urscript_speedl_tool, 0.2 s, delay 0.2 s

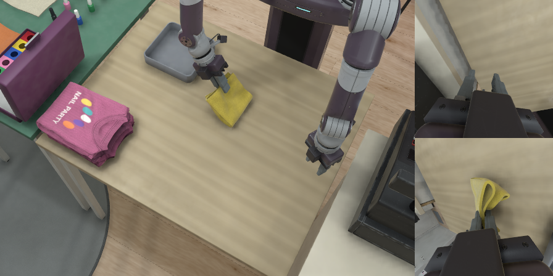R 50 1212 849, 45 85 -27, -75 53 40, 10. L 307 1155 547, 0 100 0, -51 0 86, 41. Base. Camera 1300, 0 88 48, 100 0 0

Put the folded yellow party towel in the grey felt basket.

speedl(in_tool([-0.031, -0.015, -0.082, 0.13, 0.03, -0.01]), a=5) # right
rq_move(240) # right
speedl(in_tool([0.000, 0.000, 0.000, 0.00, 0.00, 0.00]), a=5) # left
rq_move(145) # left
set_base([0.000, 0.000, 0.00])
